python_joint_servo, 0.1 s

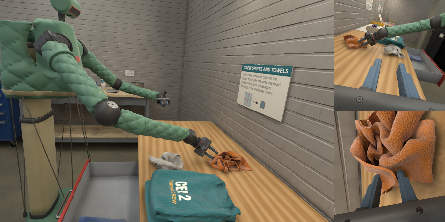R joints 49 40 -68 66 16 -28 -49, 1027 -392 844, 82 0 -58, -55 -31 -78, 30. L joints 39 46 -54 87 147 -56 -96, 791 167 1029, 3 -100 -7, -100 -3 0, 30. Torso joints 872. Base. Camera 542 -1461 1387, 16 96 -24, 99 -14 7
right.servo_j([0.848, 0.691, -1.192, 1.160, 0.277, -0.486, -0.853])
right.gripper.move(0.030)
left.servo_j([0.686, 0.800, -0.951, 1.517, 2.565, -0.977, -1.669])
left.gripper.move(0.030)
torso.move(0.872)
base.move(0.000, 0.000, 0.000)

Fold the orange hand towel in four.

right.servo_j([0.853, 0.683, -1.194, 1.146, 0.281, -0.481, -0.857])
